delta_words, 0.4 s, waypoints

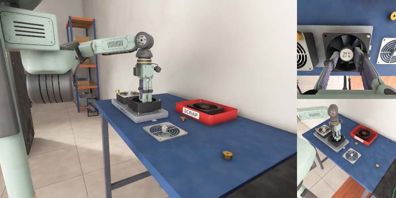R -19 171 735, 0 100 0, 49 0 -87, 45. Base. Camera 255, 0 24 97, 100 -1 0

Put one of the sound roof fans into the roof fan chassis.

R down 9 near 1 tipaway 0 close 9 B500500500
